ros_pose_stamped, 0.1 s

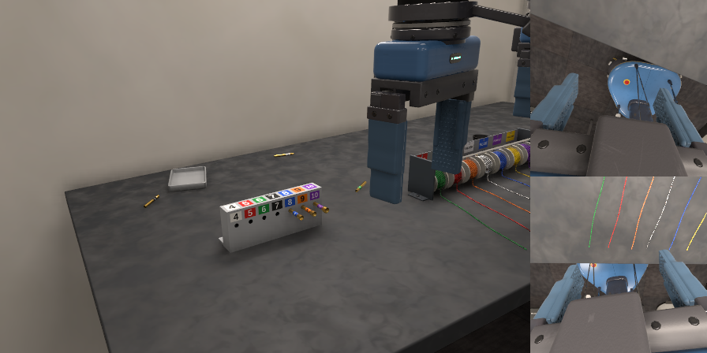R 490 -122 206, 0 0 -100, 0 -100 0, 94. L 456 269 204, 0 0 -100, 0 -100 0, 94. Base. Camera 246 626 350, 73 -59 -34, -64 -77 -5
right_pose: {position: {x: 0.4899, y: -0.1217, z: 0.2056}, orientation: {x: -1.000, y: 0.000, z: -0.001, w: 0.001}}
right_gripper: {position: 0.0940}
left_pose: {position: {x: 0.4555, y: 0.2689, z: 0.2044}, orientation: {x: -1.000, y: 0.000, z: -0.002, w: 0.001}}
left_gripper: {position: 0.0940}
base: {forward: 0.0000, left: 0.0000, turn_left: 0.000}

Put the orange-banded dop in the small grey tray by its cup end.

right_pose: {position: {x: 0.4917, y: -0.1199, z: 0.2047}, orientation: {x: -1.000, y: 0.000, z: 0.000, w: 0.000}}
left_pose: {position: {x: 0.4576, y: 0.2708, z: 0.2028}, orientation: {x: -1.000, y: 0.000, z: -0.002, w: 0.000}}
base: {forward: 0.0127, left: 0.0193, turn_left: -0.055}
